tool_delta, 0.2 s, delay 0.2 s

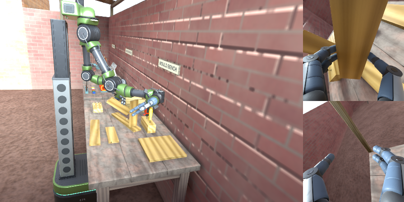R -47 390 986, -70 31 -65, -45 51 73, 94, tips 0 -56 145, 12 55 147, -12 55 146. L -233 592 1582, 21 50 -84, -68 69 24, 68, tips 0 41 144, 12 -44 146, -12 -44 147. Base. Camera 745, 3 31 95, 100 -8 0

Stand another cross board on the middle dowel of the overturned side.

Rt500501500i500500500m500500500 L496482495518500465486t500464489i500532494m500532494 B500500500
